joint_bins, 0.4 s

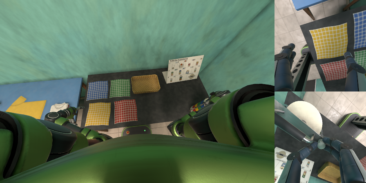R joints 65 1 112 10 -75 166, 284 -616 290, 0 0 -100, -63 77 0, 11, tips 0 -14 145, 12 14 147, -12 14 146. L joints 61 -10 114 40 -95 105, 298 471 229, 0 0 -100, 94 -35 0, 126, tips 0 75 145, 12 -74 147, -12 -74 147. Torso joints 843. Base. Camera 93 -7 1027, 43 -5 -90, -11 -99 0

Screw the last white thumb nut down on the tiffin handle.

128 128 128 128 128 128 38 128 125 128 128 130 128 128 130 128 128 128 128 128 128 128 255 128 128 128 128 128 128 128 128 128 128 128 128 128
